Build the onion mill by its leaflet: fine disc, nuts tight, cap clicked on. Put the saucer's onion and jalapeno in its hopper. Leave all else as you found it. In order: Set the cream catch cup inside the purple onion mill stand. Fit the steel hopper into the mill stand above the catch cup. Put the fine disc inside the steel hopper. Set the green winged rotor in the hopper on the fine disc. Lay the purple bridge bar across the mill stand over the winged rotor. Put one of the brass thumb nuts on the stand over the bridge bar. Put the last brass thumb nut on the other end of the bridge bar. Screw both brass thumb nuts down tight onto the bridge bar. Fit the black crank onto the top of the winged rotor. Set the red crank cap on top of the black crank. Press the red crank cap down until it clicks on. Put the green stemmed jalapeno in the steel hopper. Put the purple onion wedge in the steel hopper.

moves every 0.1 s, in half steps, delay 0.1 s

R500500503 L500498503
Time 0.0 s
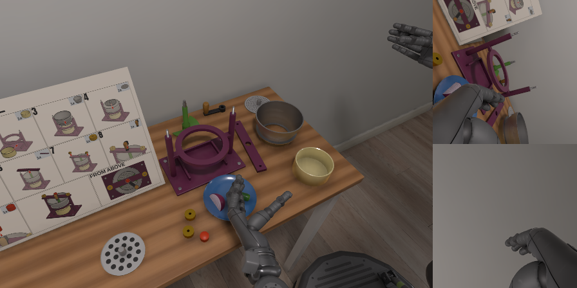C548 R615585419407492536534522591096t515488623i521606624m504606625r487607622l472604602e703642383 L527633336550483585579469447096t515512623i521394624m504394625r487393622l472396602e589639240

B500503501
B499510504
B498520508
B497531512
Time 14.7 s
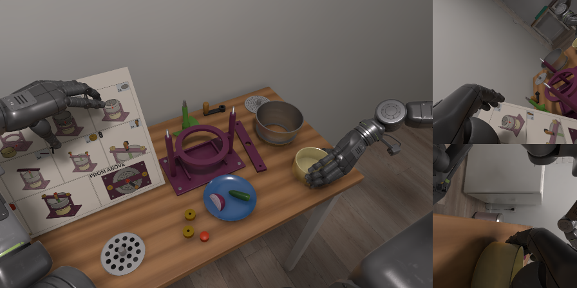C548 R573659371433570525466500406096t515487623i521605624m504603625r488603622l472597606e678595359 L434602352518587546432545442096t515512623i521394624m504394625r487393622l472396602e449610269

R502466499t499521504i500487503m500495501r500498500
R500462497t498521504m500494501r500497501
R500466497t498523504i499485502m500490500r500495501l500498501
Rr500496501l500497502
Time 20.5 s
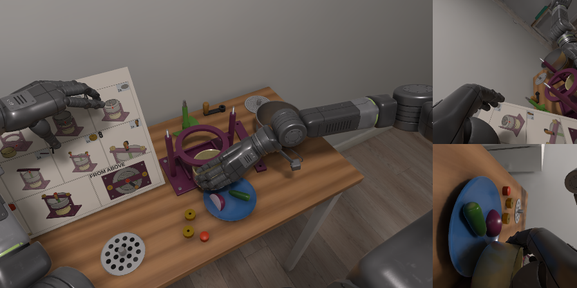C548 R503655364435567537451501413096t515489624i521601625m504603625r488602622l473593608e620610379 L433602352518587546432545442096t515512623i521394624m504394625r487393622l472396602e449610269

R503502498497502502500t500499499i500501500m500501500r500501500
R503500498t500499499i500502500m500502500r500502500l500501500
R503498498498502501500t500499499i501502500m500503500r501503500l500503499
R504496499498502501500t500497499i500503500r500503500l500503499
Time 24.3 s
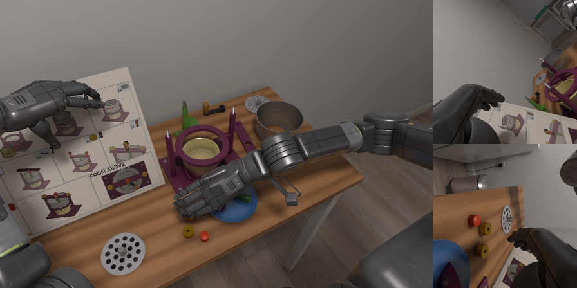C548 R496647341450574544434500425096t515480619i521613620m504614621r488614617l472612597e604623371 L433602351518587546432545442096t515512623i521394624m504394625r487393622l472396602e449610269

R511426481
R507450487
R505474493
hold
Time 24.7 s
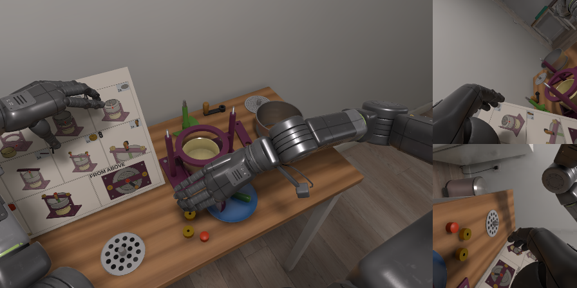C548 R497635338450574544434500425096t515480619i521613620m504614621r488614617l472612597e601617373 L433602352518587546432545442096t515512623i521394624m504394625r487393622l472396602e449610269

hold
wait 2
Rt500502501i501498502m500499500r500491502l500498501
Rt500504503i502495504m501496502r500464501l501482508
Rt500507504i502493504m502494503r501435478l505445503
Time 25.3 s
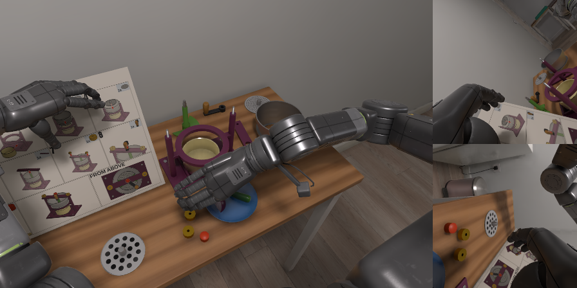C548 R497634338450574544434500425096t515481620i522613621m504614621r488607619l472609598e601617374 L433602352518587546432545442096t515512623i521394624m504394625r487393622l472396602e449610269

Rm502494504r502440454l507432475
Rm501496502r504468456l506454455
Rl503485465
Rr500499493l501499487
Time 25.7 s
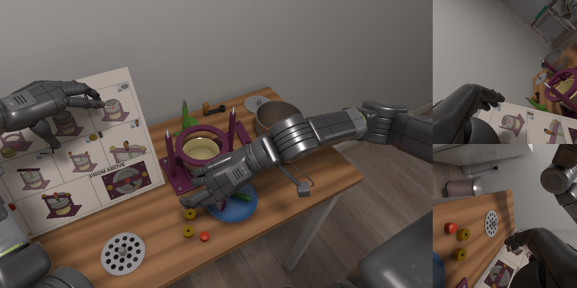C548 R497634338450574544434500425096t515487623i523606624m506607625r490540574l479538568e601617374 L433602352518587546432545442096t515512623i521394624m504394625r487393622l472396602e449610269

Rr500500494l500500495
R507498502498502501500t500506501i500494501m500494500r500501495
R515498509497506502500t500511501i500489501m500489500
R531498519492512506500t500513501i500487500m500488500
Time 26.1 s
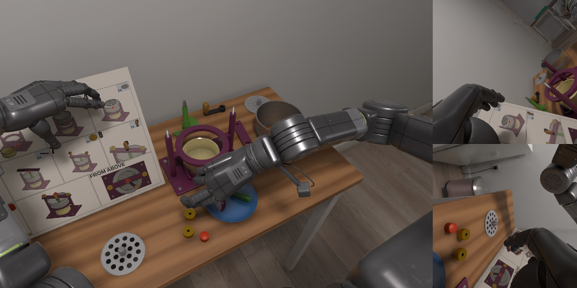C548 R498634338450574544433500425096t515490624i523602625m506603625r490540567l479539560e601617374 L433602352518587546432545442096t515512623i521394624m504394625r487393622l472396602e449610269

R547498534486518511500t500511501i500488500m500488500
R563500547480524513500i500488500m500488500
R574500554478526515500i500487500m500488500
R579500557477528516500t500503498i501488500m500488500
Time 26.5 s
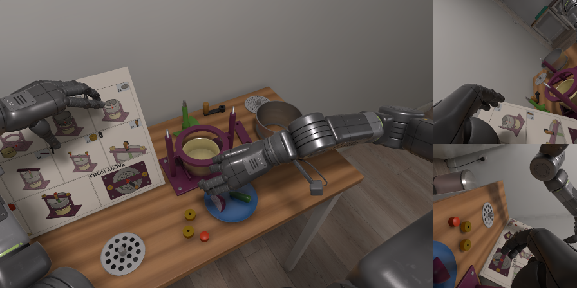C548 R507634345450575543425488435066t515504625i523585625m506586625r490540566l479539560e612621374 L433602352518587546432545442096t515512623i521394624m504394625r487393622l472396602e449610269

R580500559477530516500t500508499i500488500m500488500
R580500559474530516500t500510500i500495500m500489500
R576500557476530514500t500512500i500495500m500495500
R579502560476530514500t500511500i500497500m500496500
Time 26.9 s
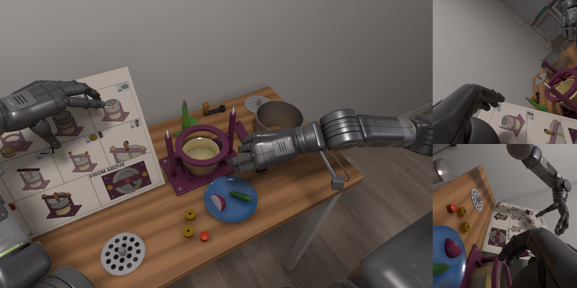C548 R522635356450577540417470454044t515513625i523572625m506572625r490540566l479539560e634625370 L433602352518587546432545442096t515512623i521394624m504394625r487393622l472396602e449610269

R577502559477530516500t499500500i500499500m500499500
R580500559477530516500t500504499i500496499m500495499r500500499l500501499
R579500557477530516500t500502500i500499500m500499500r500500499l500501500
R577500559477530516500t500505500r499500500
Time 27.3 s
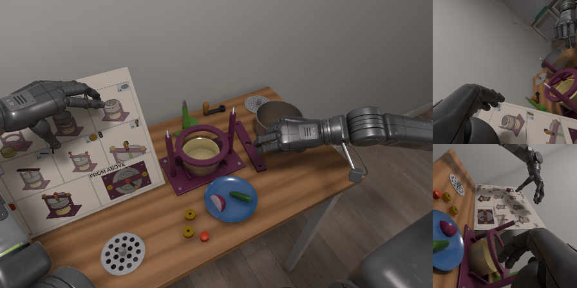C548 R537635367450578537413456477033t515520624i524568625m506568625r490540566l478539559e655624363 L433602352518587546432545442096t515512623i521394624m504394625r487393622l472396602e449610269

R577500559477530516500t500503500i500500501m501500500r500500501
R580500559474532516500t501510498i499495499m500496499r500500498l501500498
R579500557476530514500t500502500i500499500m501500500r501500500l501499500
R577502559477530516500i500502500m500502500r500500501
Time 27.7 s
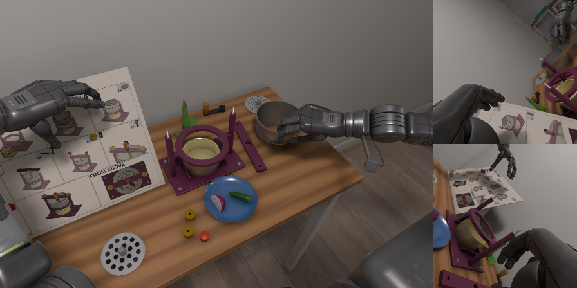C548 R551635379449579534416445502024t516527623i523566625m506566625r490540565l479539559e672618354 L434602352518587546432545442096t515512623i521394624m504394625r487393622l472396602e449610269

R577502559477530516500m500503501r500500501l500500501
R576502557477530516500
R571500554477528513500
R557506546482524512500
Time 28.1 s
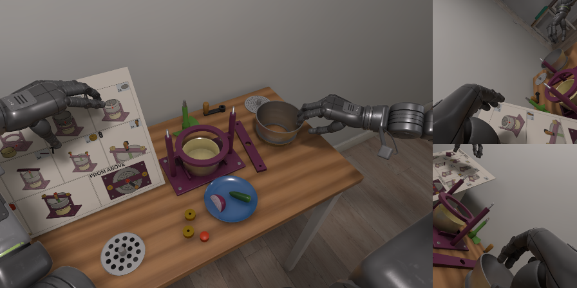C548 R566636390447579532425439527029t515525624i523569625m506569625r490540566l479539560e683611346 L434602352518587546432545442096t515512623i521394624m504394625r487393622l472396602e449610269

R540514534486518508500
R520524522494512505500
R503526513
R494524505500502500500
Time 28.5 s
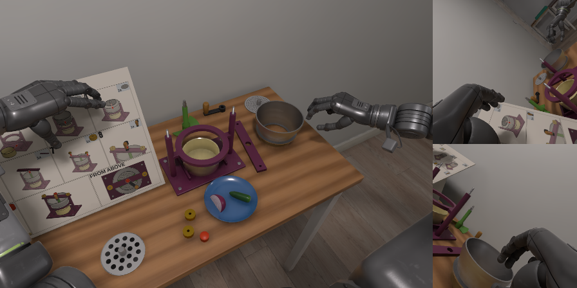C548 R573639396446578531432438540029t515525624i523569625m506569626r490540566l479539560e687610341 L434602352518587546432545442096t515512623i521394624m504394625r487393622l472396602e449610269

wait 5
R500498500
hold
hold
hold
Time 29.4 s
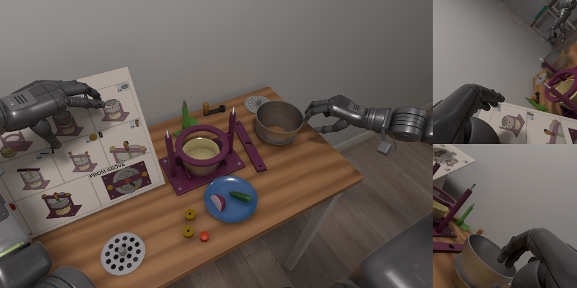C548 R572641396447579532432438540029t515525624i523569625m506569626r490540566l479539560e685614340 L434602352518587546432545442096t515512623i521394624m504394625r487393622l472396602e449610269

R494506502
R489514506
R482522509500498500500
R479526512
R479530512
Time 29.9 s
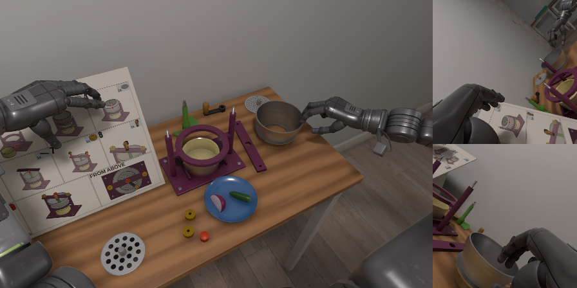C548 R570644397447579531432438540029t515525624i523569625m506569626r490540566l479539560e683616341 L434602352518587546432545442096t515512623i521394624m504394625r487393622l472396602e449610269

R480530511t500503500i500498500m500497500
R483526508t500505500i500495500m500494500
R485518507t500505500
R492510503t500504500i500495500m500494500
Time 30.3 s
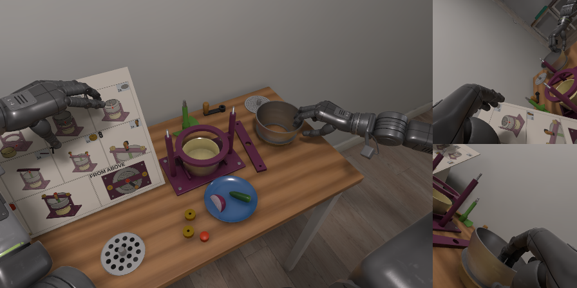C548 R566650400447579531432438539024t515527624i523567625m506566626r490540566l479539560e679621343 L434602352518587546432545442096t515512623i521394624m504394625r487393622l472396602e449610269

Rt500504500i500495500m500494500
Ri500495500m500494500
Rt499504500i500495500m500494500
R500498500t499504500i500495500m500494500
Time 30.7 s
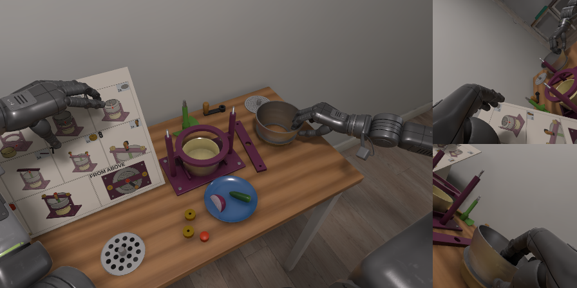C548 R565651400447579531432438539012t516532624i523561625m506559626r490540566l479539560e678622344 L434602352518587546432545442096t515512623i521394624m504394625r487393622l472396602e449610269

Rt500504500i500495500m500494500
Rt500504500i500495500
R502496499t500505500i500494500m500497499
R502492499t501505499i500498499m500496498
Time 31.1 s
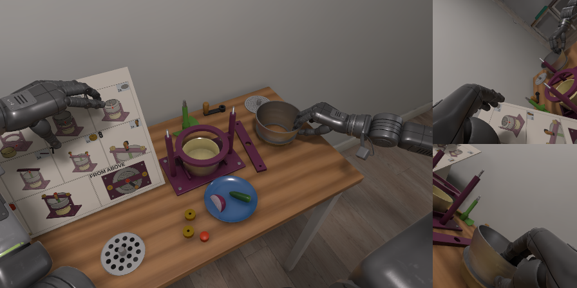C548 R565651400447579531432438539002t515536625i524555626m507553626r490540566l479539560e677622344 L434602352518587546432545442096t515512623i521394624m504394625r487393622l472396602e449610269

R502486499t501510496i499496497m499495497r500500497l500500497
R502476499500500500500t502515494i498495497m499493496l501500497
R502466499i499497498r500500497
R499460496t502515495i499495499m499491496r500500497l501501498
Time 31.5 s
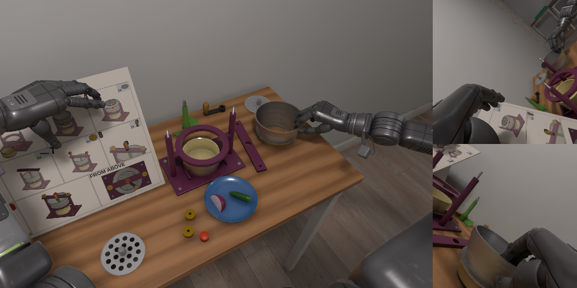C548 R565649400447579531432439540000t515537624i523552625m506552626r490540564l479539557e678621344 L434602352518587546432545442096t515512623i521394624m504394625r487393622l472396602e449610269

R498456491500498500500r500500497l500500498
R496454485t502516494i499494498r500500497l500500498
R491444479501496502500r500500497l500500498
R486434470501494502500l500501498
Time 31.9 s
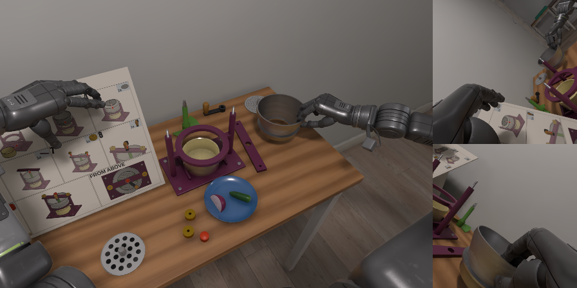C548 R564642399447579530431439539000t515537624i523552625m506551626r490540560l479540555e679617346 L434602352518587546432545442096t515512623i521394624m504394625r487393622l472396602e449610269

R481418464501490502500i499496498r500501498l500501498
R472402456500490500500
R464392452498488501500
R459390451500488503500r499501499l500501499
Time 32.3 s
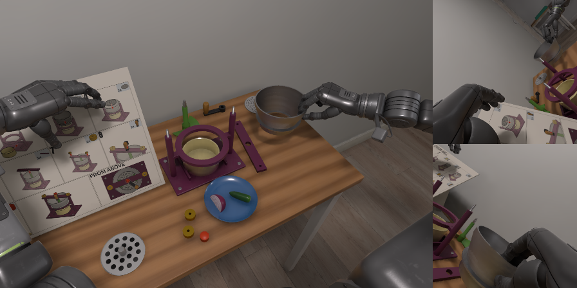C548 R561628393445579528429439535000t515537624i523552624m506551626r491541558l479541552e679612350 L434602352518587546432545442096t515512623i521394624m504394625r487393622l472396602e449610269

R454394455501488502500
R451400457501488502500
R450414466500490500500t501516494r500501499
R451426470500490500500
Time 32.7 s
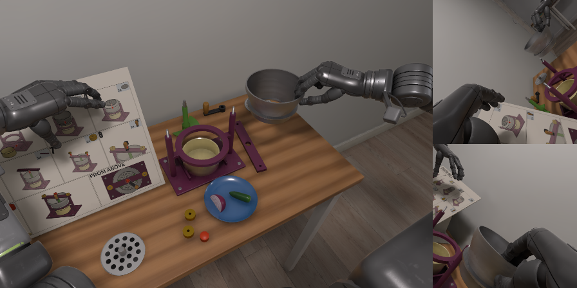C548 R552608384443579523427439530000t515538624i523552624m506551626r490541557l478542552e671611360 L434602352518587546432545442096t515512623i521394624m504394625r487393622l472396602e449610269

R450440476501492502500
R448452480500492503500
R441460481500492503500
R435470480501492502500
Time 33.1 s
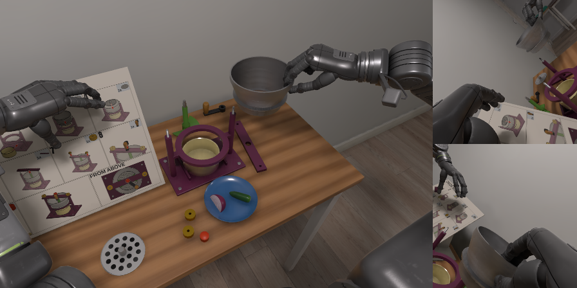C548 R543597380442579520425439526000t515538624i523552624m506551626r490542556l478542551e656612370 L434602352518587546432545442096t515512623i521394624m504394625r487393622l472396602e449610269

R430480479501490502500
R427490482501490502500
R428502483501490502500
R431512484501492502500
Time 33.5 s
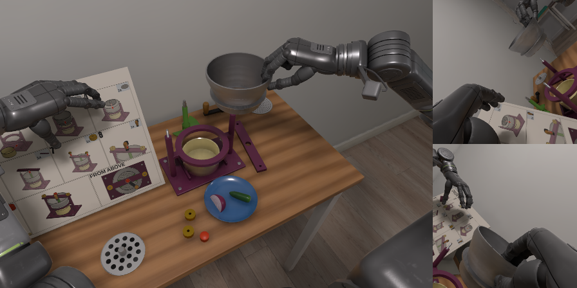C548 R528592376441579516424439521000t515538624i523552624m506551626r490542556l478542551e639613376 L433602352518587546432545442096t515512623i521394624m504394625r487393622l472396602e449610269

R442520485500492503500
R453522489500494503500
R465524492
R475524494500496500500
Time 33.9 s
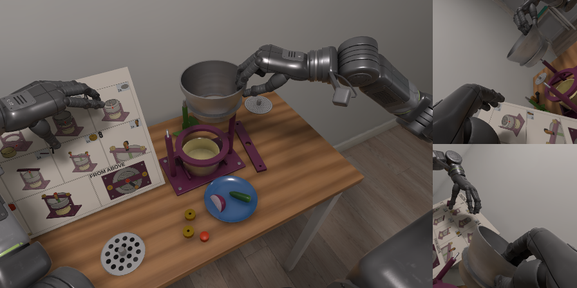C548 R515596373440579513423439517000t515538624i523552624m506551626r490542556l478542551e628616376 L433602352518587546432545442096t515512623i521394624m504394625r487393622l472396602e449610269

R485522497
R492524499
R497528500
R501530502
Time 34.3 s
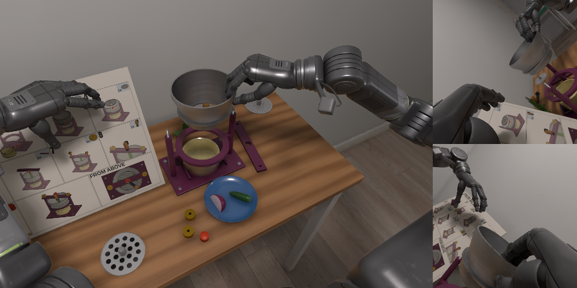C548 R511601372440579512422439516000t515538624i523552624m506551626r490542556l478542551e625619375 L433602352518587546432545442096t515512623i521394624m504394625r487393622l472396602e449610269

R501530502
R501530502
R501532502
R502532503
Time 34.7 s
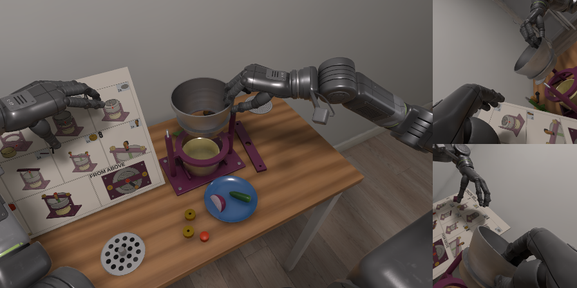C548 R511607373440579512422439516000t515538624i523552624m506551626r490542556l478542551e626623373 L433602352518587546432545442096t515512623i521394624m504394625r487393622l472396602e449610269

R503530500
R501530502
R501530502i499496499m500491495r500501499
R502530503
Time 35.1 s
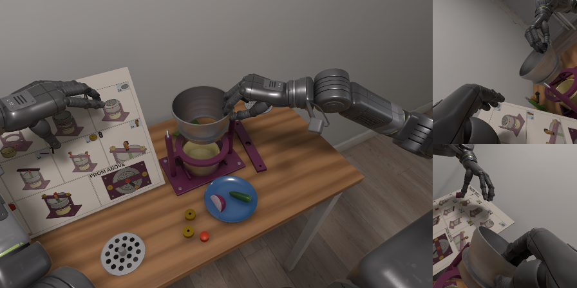C548 R510614373440579512422439516000t515538624i523552624m506551626r490542556l478542551e628626371 L433602352518587546432545442096t515512623i521394624m504394625r487393622l472396602e449610269

R503530500
R503530500
R501530502
R501528502
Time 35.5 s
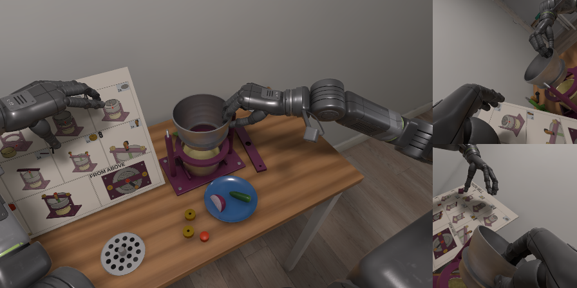C548 R510620374440579512422439516000t515538624i523552625m508551626r490543556l478542551e630629368 L433602352518587546432545442096t515512623i521394624m504394625r487393622l472396602e449610269

R501524502
R503516500
R503508500
hold
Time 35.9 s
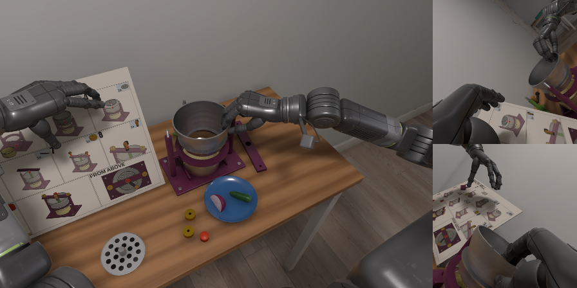C548 R510626374440579512422439516000t515537624i523552625m508551626r490543556l478542551e631631367 L433602352518587546432545442096t515512623i521394624m504394625r487393622l472396602e449610269

hold
R503496498
hold
hold
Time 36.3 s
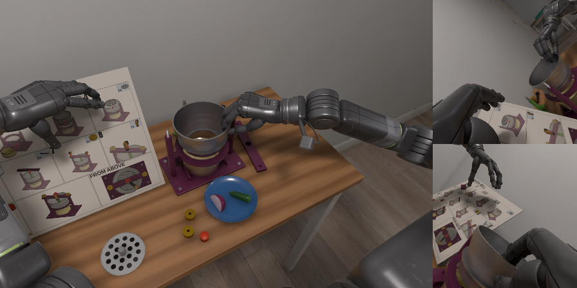C548 R510626374440579512422439516000t515538624i523552625m508550625r490543556l478542551e631631366 L433602352518587546432545442096t515512623i521394624m504394625r487393622l472396602e449610269

R503496498502502503500
R502498496505502506500
R502504496505502506500
R502510496504502505500
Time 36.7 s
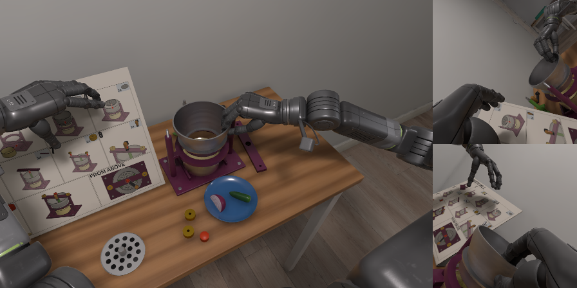C548 R510626374439578514423438516000t515538624i523552625m508550626r490543556l478542551e631632365 L433602352518587546432545442096t515512623i521394624m504394625r487393622l472396602e449610269

R503514498
R503518498
R503520500
R503522500i499497499m497491495
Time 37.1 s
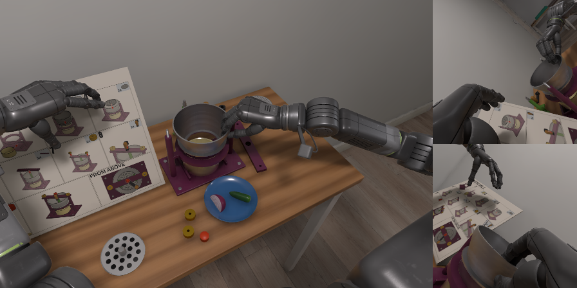C548 R510629374438577515425436515000t515537624i523552625m508551626r490543556l478542551e632635363 L433602352518587546432545442096t515512623i521394624m504394625r487393622l472396602e449610269

R503520500
R503516500
R503508500
hold
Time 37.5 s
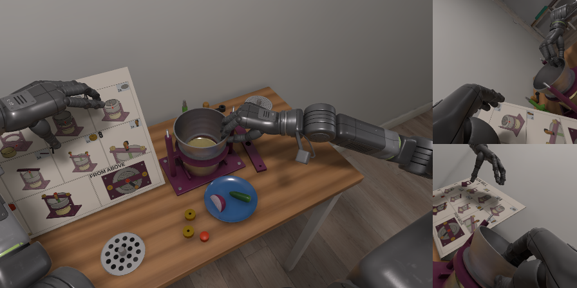C548 R510633374438577515424436515000t514538624i523553625m505551626r490543556l478542551e633636362 L433602352518587546432545442096t515512623i521394624m504394625r487393622l472396602e449610269

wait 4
R504496499
hold
hold
hold
R503498500t501509497i500498499m500495497
R503498500498500501500t500499500i500499500m500499500
R503498500498502501500i500501500m500501500
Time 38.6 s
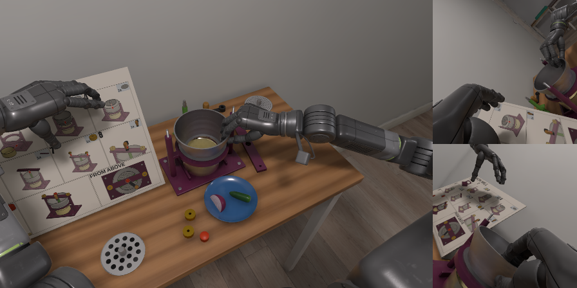C548 R510634374438577515425436515000t514537624i523553625m505551626r490543556l478542551e633636361 L433602352518587546432545442096t515512623i521394624m504394625r487393622l472396602e449610269

Rt500499500i500502500m500502500
R503498498498502501500t500499500i500503500m500502500
Rt500498500i500503500m500503500
R502498499498502501500t500492500i500509501m500511500r500499504l500499502
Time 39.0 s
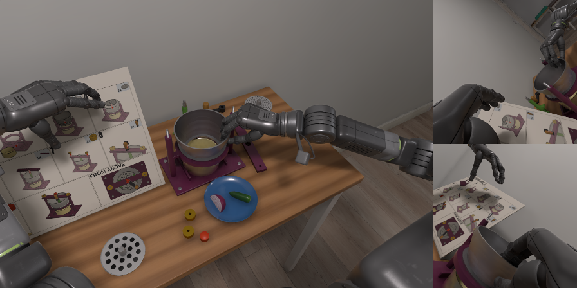C548 R510634374438577515425436517005t514535624i523555625m505553626r490543556l478542551e633637361 L433602352518587546432545442096t515512623i521394624m504394625r487393622l472396602e449610269

Rt501490500i500512500m500514499l501497503
R502498499498502501500t501494500m501511499r500498507l501498505
R504496499m501505500l500499503
R509490498r500501503l500500502
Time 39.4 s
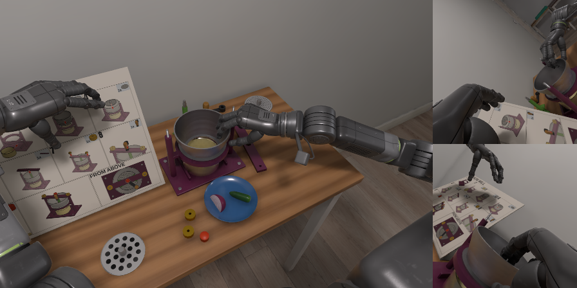C548 R510634374438577515426436518026t515526624i523567625m506567625r490541562l479539556e632638360 L433602352518587546432545442096t515512623i521394624m504394625r487393622l472396602e449610269

R515484496r500500502l500500502
R523474494502498499500r500500502e517482515
R531464493l500500502e525474518
R538456493502498499500i501500500r500499501
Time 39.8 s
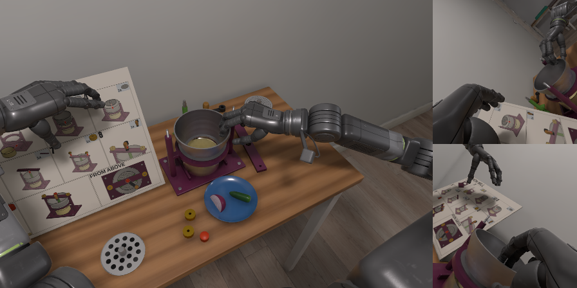C548 R513631373438577515425436518027t515526624i523568625m506568626r490541565l478539558e634637361 L433602352518587546432545442096t515512623i521394624m504394625r487393622l472396602e449610269

R539454492502498499500r500499501l501500501
R537460501
R531470516499502496500
R525486534497506492500
